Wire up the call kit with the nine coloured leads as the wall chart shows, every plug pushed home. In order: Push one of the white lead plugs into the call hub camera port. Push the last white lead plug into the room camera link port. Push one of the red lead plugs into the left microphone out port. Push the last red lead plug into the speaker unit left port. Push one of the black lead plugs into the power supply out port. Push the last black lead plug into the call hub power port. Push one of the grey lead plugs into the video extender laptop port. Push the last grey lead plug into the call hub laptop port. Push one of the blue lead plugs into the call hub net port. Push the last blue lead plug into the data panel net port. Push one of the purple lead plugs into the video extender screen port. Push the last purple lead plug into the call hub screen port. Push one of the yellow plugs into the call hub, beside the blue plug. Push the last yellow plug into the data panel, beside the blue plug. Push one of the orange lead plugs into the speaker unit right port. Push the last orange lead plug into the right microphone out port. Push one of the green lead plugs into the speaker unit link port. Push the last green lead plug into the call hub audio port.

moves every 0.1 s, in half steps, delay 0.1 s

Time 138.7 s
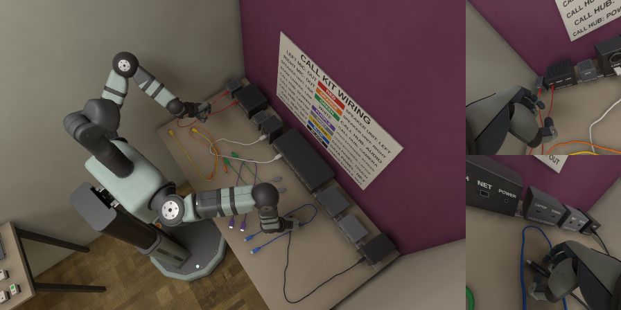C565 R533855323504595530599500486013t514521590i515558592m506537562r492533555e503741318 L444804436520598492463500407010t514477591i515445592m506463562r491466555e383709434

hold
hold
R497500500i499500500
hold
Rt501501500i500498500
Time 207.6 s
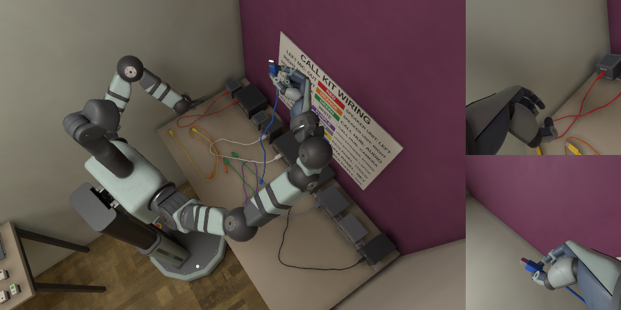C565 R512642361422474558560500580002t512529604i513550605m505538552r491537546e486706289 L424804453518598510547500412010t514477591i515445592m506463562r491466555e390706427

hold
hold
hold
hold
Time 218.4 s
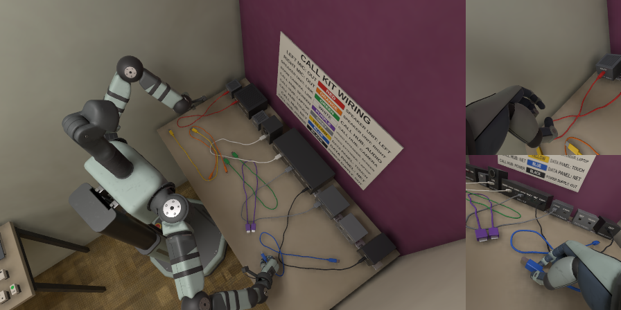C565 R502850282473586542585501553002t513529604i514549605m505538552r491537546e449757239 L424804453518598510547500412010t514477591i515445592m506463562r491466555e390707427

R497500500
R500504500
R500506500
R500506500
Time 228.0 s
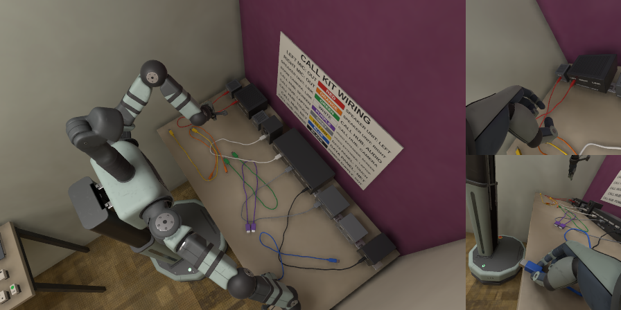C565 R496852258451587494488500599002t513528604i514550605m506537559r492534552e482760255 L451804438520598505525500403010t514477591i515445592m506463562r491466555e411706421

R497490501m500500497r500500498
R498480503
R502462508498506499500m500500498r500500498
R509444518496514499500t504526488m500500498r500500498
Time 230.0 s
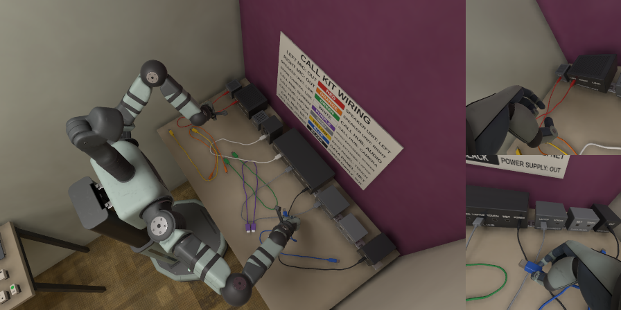C565 R527832324472582550595532500003t513529604i514550605m506538552r492536547e480748251 L451804438520598505525500403010t514477591i515445592m506463562r491466555e411706420

R493500560497564486500t505527488i504475488
R489500558496564485500
R485500553493560485500e557498629
R485502550490556486500e549512652
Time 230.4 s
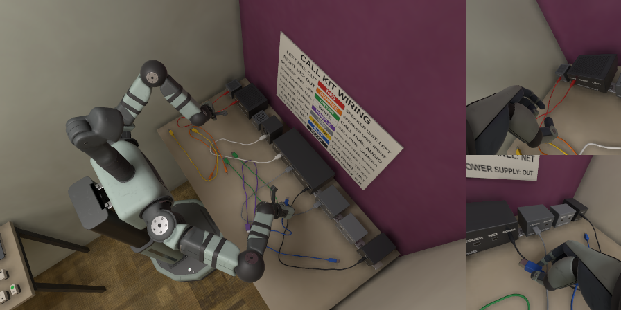C565 R527832337505585552587522456002t513529604i514550605m506538552r492536547e490746266 L451804438520598505525500403010t514477591i515445592m506463562r491466555e411706420

R484508548489554485500t504525488i505473486e531522674
R484516548486554485500e510522694
R488522545485550487500e484516690
R498528542486542488500e469520658
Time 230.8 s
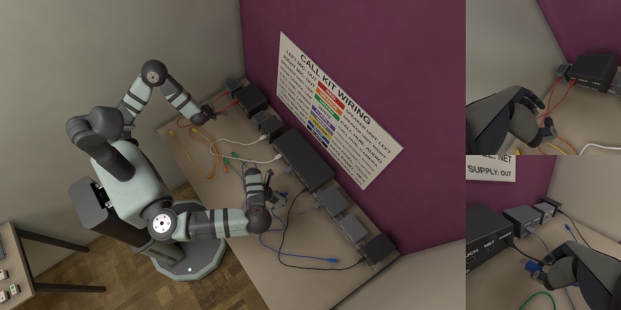C565 R525835347532587538565508425002t514529604i513550605m506538552r492536547e496749302 L451804438520598505525500403010t514477591i515445592m506463562r491466555e412706420

R512530535491530492500e465526612
R521526526496516495500e474516570
R524518519e482510541
R519508511e489504524
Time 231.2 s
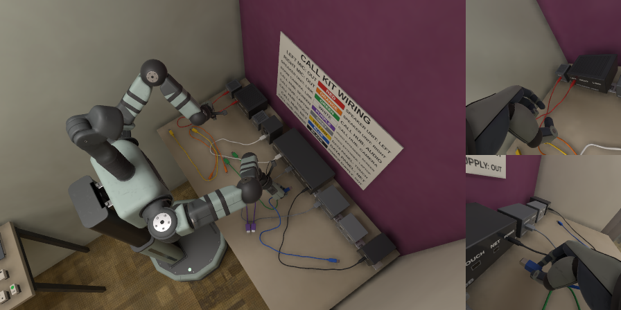C565 R528842354543587526551501414002t514529604i513550605m506538552r492536547e490753327 L451805438520598505524500403010t514477591i515445592m506463562r491466555e412706420

R511500505e493500514
Re498498506
R499496502 L497498501
hold
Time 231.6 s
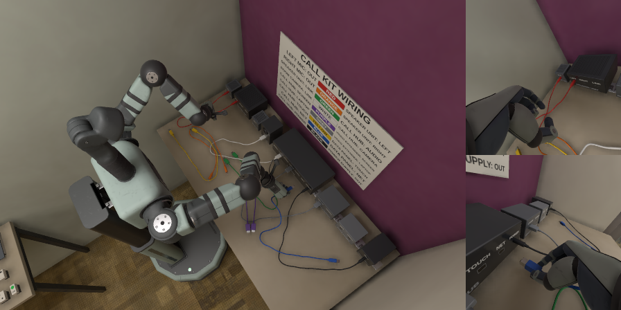C565 R531842356543586526551501414002t515529604i513550605m506538552r492536547e489753330 L451805438520598505525500403010t514477591i515445592m506463562r491466555e411707420

hold
Rt502525488
hold
R499500494
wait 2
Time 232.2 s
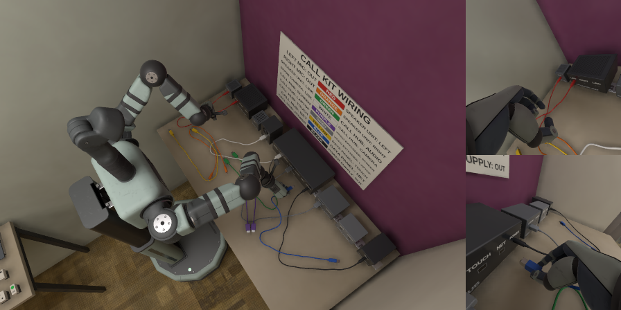C565 R531842355543587526551501414002t514529604i513550605m506538552r492536547e489753330 L451804438520598505525500403010t514477591i515445592m506463562r491466555e411707420

hold
R505500503500498500500
R516500509499496502500t501525489e494496513
R525500513499496502500e490498518
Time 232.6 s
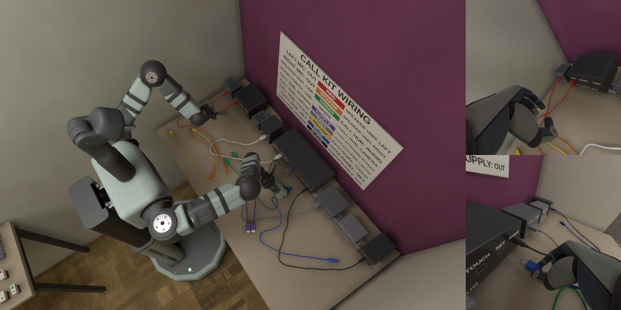C565 R532843356543587526551501414002t514529604i513550605m506538552r492536547e489753330 L451804438520598505525500403010t514477591i515445592m506463562r491466555e411707420

R529500515499496502500e493502514
R521500512499496502500
R513498509
R505498503
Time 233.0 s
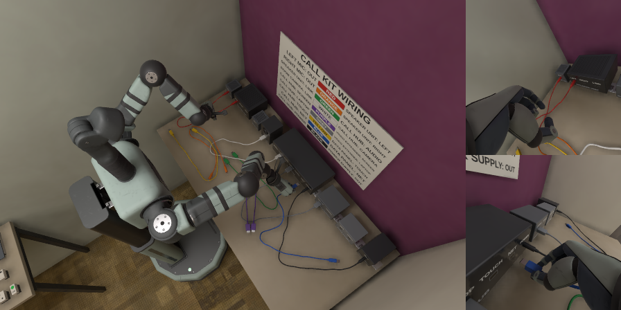C565 R537843359541588526553500416002t513529604i513550605m506538552r492536547e487752333 L451804438520598505525500403010t514477591i515445592m506463562r491466555e411707420

R502496501
hold
hold
hold
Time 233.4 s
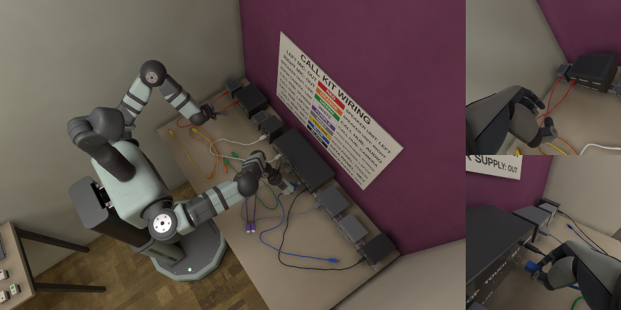C565 R538843359541588526554501416002t513529604i513550605m506538552r492536547e487753334 L451804438520598505525500403010t514477591i515445592m506463562r491466555e411707420

R502498501501504498500
R504496505501508498500
R507496507501508498500
R509498508
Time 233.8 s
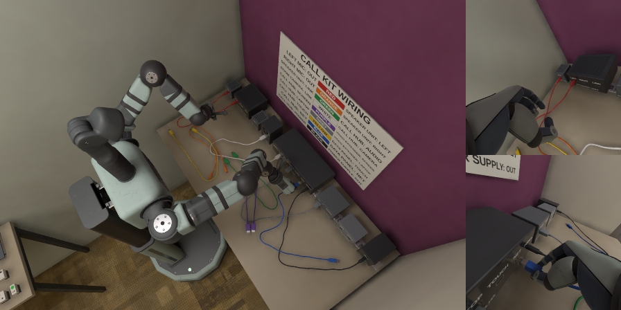C565 R539843360542587525551501414002t513529604i513550605m506538552r492536547e487753335 L451804438520598505525500403010t514477591i515445592m506463562r491466555e411707420

R510498507
R508496506
R505498503
hold
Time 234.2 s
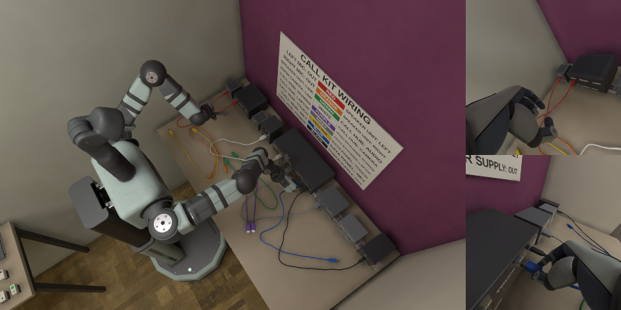C565 R542843362542587525550501413002t512529604i513550605m506538552r492536547e485755336 L451804438520598505525500403010t514477591i515445592m506463562r491466555e411707420

hold
R501498503
hold
hold
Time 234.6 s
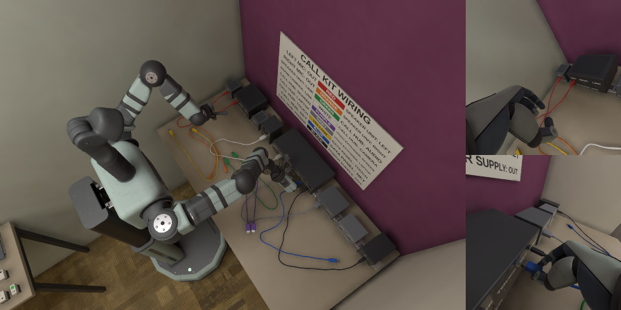C565 R542843362543587525550500413002t512529604i513550605m506538552r492536547e485755337 L451804438520598505525500403010t514477591i515445592m506463562r491466555e411707420

Rt504528486i506470483
R502498504t505530485i507468481
R505496506t505530484
R507496507
R509498511
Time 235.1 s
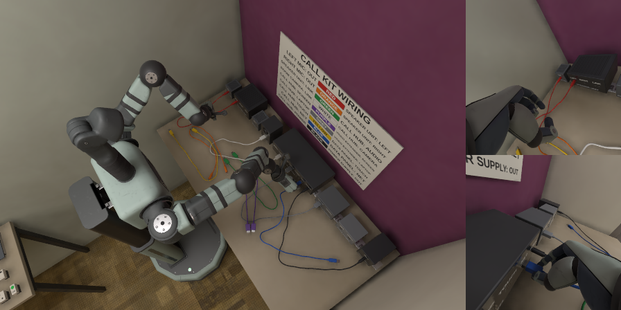C565 R543843362543587525549500413002t511530604i513550605m506538552r492536547e485756337 L451804438520598505524500403010t514477591i515445592m506463562r491466555e411707420

R508498513i507468480
R510496514
R511496515
R515498517
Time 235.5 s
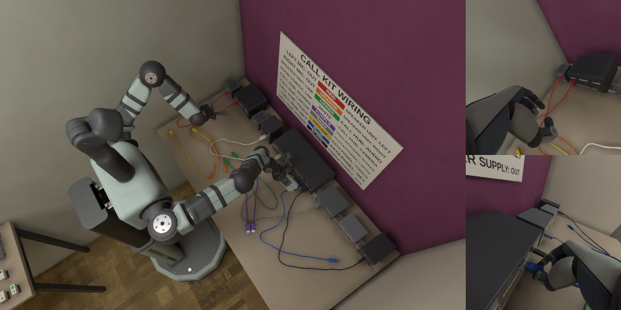C565 R544843363542587524549500413001t510530603i513551605m506538552r492536547e484757338 L451804438520598505524500403010t514477591i515445592m506463562r491466555e411707420

R514498519
R514496519t508530484i507467481
hold
hold
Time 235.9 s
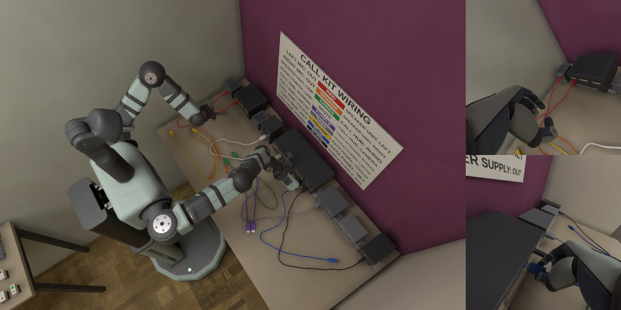C565 R545842364542587524549500413000t506532602i513552605m506538552r492536547e483758340 L451804438520598505524500403010t514477591i515445592m506463562r491466555e411707420

hold
hold
R505496513
hold
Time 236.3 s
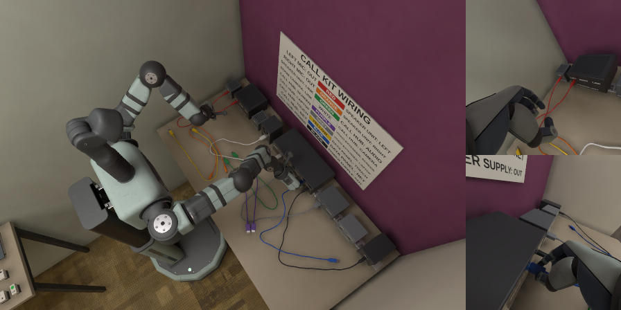C565 R545843364542587524549500413000t506532602i513552605m506538552r492536547e483758340 L451804438520598505524500403010t514477591i515445592m506463562r491466555e411707420

R507496515
R506496516
R506496516
hold
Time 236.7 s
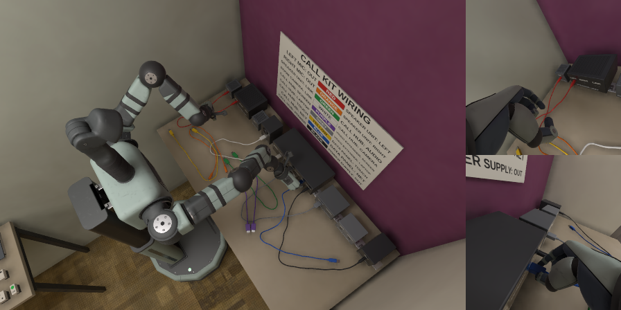C565 R545843364542588523549500413000t506532602i513552606m506538552r492536547e483759340 L451804438520598505524500403010t514477591i515445592m506463562r491466555e411707420

R508498517
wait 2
R509498516
R510496514
hold
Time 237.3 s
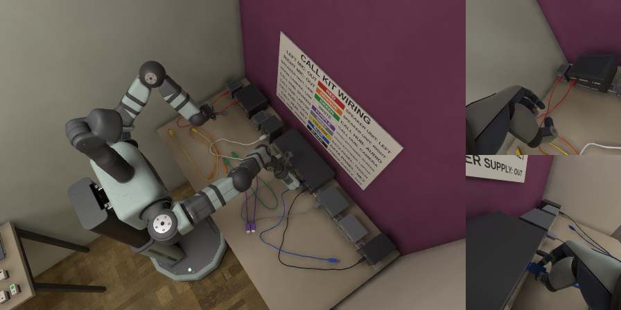C565 R545843364542588523548500413000t505532602i513552606m506538552r492536547e482759341 L451804438520598505524500403010t514477591i515445592m506463562r491466555e411707420

R509494516
hold
R509496516
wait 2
R504496512501496498500t506515494i503481493
R502494508500496500500t501500500i500499500
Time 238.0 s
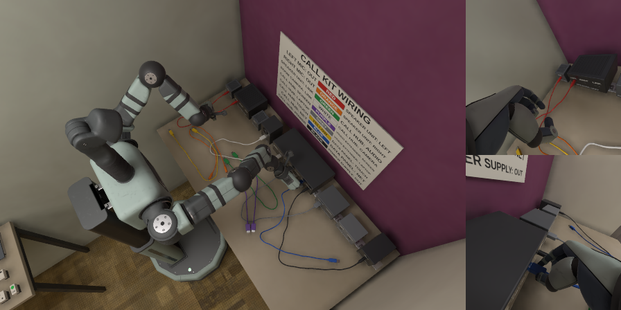C565 R545843364542588523549500413000t505532602i513552606m506538552r492536547e482759341 L451804438520598505524500403010t514477591i515445592m506463562r491466555e411707420

R499494504501498503500t500499500i500501500
R494494501501498503500
R492496497498498503500t500499500i500499499
R494494498498500503500t500498500
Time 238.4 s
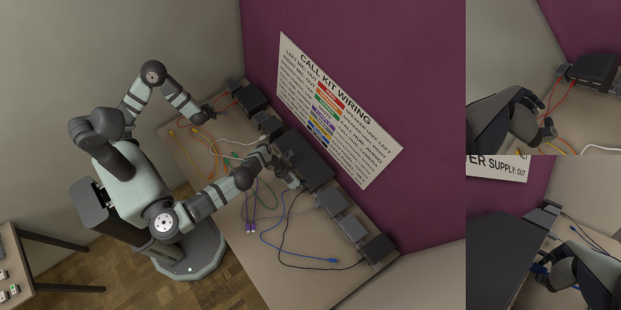C565 R545842365540589523550500413003t505531602i512556606m506538552r492536547e483758340 L451805438520598505525500403010t514477591i515445592m506463562r491466555e411707420

R494492498498500503500t500494500i500502499
R491490496t504493501m500499504r500499504
R487482491499500502500t506494502m500498506
R481472485t506495502i501501500m500499506r500499504
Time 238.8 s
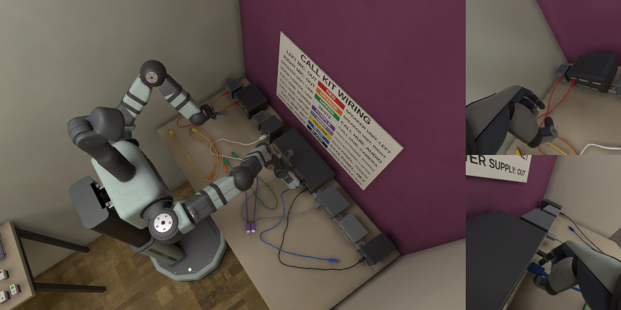C565 R544841365538590522550500413010t507525603i512558605m506537554r492535549e483756340 L451804438520598505525500403010t514477591i515445592m506463562r491466555e411707420

R474462467500502500500t504495501m500500506r500499505
R473456448502508497500i500501500m500500502e520444463
R488458426505514493500m499500503e516440462
R508464404505520493500t501499500r500500502e517450458
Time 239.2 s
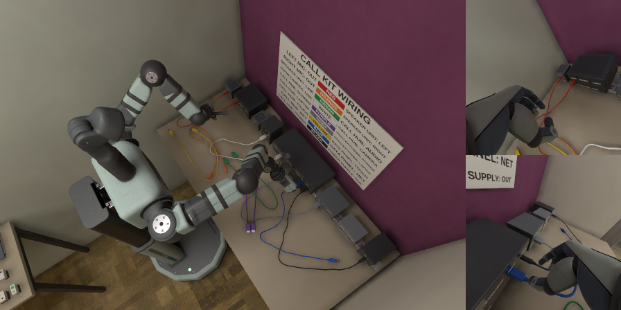C565 R540833356540589522547500412015t512520604i513559605m506536560r492534554e487746334 L451804438520598505525500403010t514477591i515445592m506463562r491466555e411707420

R526476392503526495500
R536488387502528497500m500500501
R542496386499530497500
R542500386499530497500
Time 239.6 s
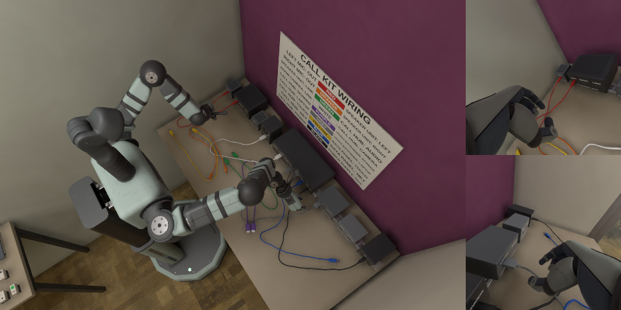C565 R546828332547587515529501404015t512520604i513560605m505536562r492534556e491738322 L451804438520598505525500403010t514477591i515445592m506463562r491466555e411707420

R542502386501528498500
R542504386500528500500
R541512387500528500500
R539522391501528498500
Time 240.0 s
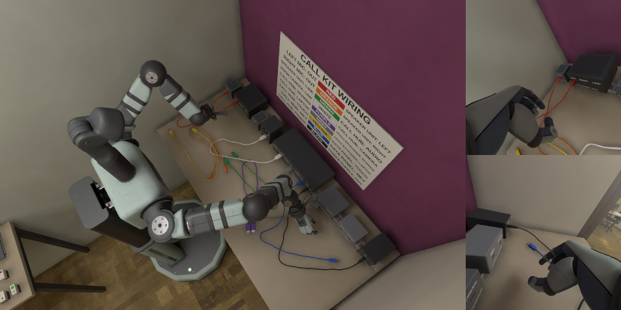C565 R556830307550587504507501400016t512520604i513560605m505536562r492534556e495740310 L451804438520598505524500403010t514477591i515445592m506463562r491466555e411707420

R536530398501526498500
R533534409500522500500
R525528432498516499500
R515518457498512499500
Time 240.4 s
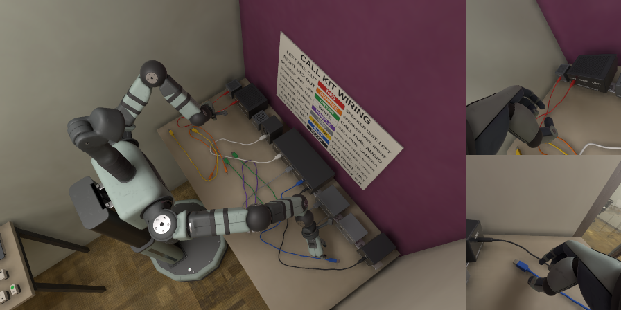C565 R564837285550586495488501401016t512520604i513560605m505536562r492534556e496751304 L451804438520598505524500403010t514477591i515445592m506463562r491466555e411707420

R504506481
hold
R496496499501500498500
R496498499
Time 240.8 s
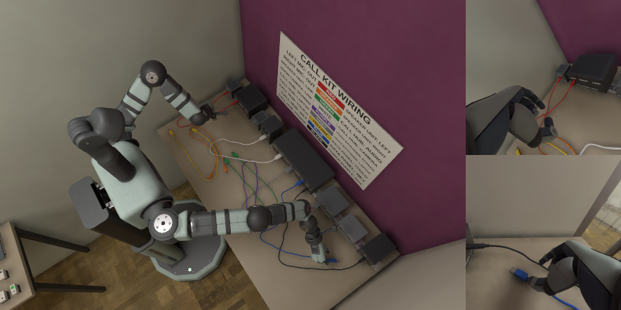C565 R566839281550586493484501401016t512520604i513560605m505536562r492534556e496756304 L451804438520598505525500403010t514477591i515445592m506463562r491466555e411707420

hold
hold
hold
R496496502
R493494503
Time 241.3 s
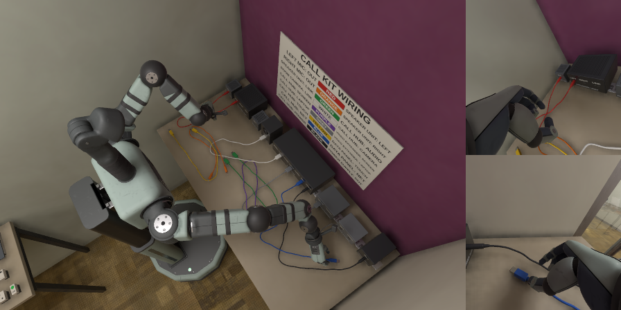C565 R566839281550586493484501401016t512520604i513560605m505536562r492534556e496756304 L451804438520598505525500403010t514477591i515445592m506463562r491466555e411707420

hold
hold
hold
R508512496499500502500
